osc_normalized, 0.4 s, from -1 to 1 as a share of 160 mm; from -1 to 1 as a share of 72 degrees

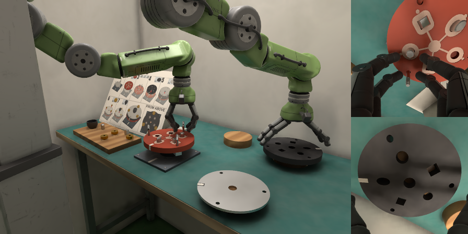R 552 -454 56, 0 0 -100, -46 89 0, 126, tips 19 -101 127, 18 102 129, -18 102 129, -18 -101 130. L 433 -100 98, 0 0 -100, -46 89 0, 31, tips 18 24 146, 18 -23 146, -18 -19 146, -18 19 146. Base. Camera -304 -528 406, 81 50 -30, 52 -85 -2

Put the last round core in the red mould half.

[0.001, -0.002, -0.002, 0.000, 0.000, 0.000, -1.00, 0.000, 0.000, 0.000, 0.000, 0.000, 0.000, 0.000, 0.000, 0.000, 0.000, 0.000, 0.000, -0.005, 0.464, 0.218, 0.004, 0.000, -0.218, 0.58, 0.000, 0.008, 0.010, 0.000, -0.014, 0.011, 0.000, -0.034, 0.011, 0.000, 0.033, 0.011, 0.000, 0.000, 0.000]
